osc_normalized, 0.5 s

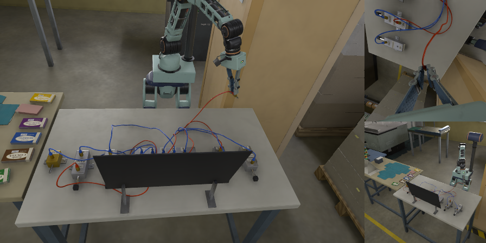R 512 261 1171, 11 24 -97, -80 -55 -23, 11. Base. Camera 1406 -137 1809, -72 14 -68, 11 99 9

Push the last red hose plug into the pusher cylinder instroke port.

[0.574, 0.192, 0.005, -0.423, -0.278, 0.272, 0.99, 0.000, 0.000, 0.000]
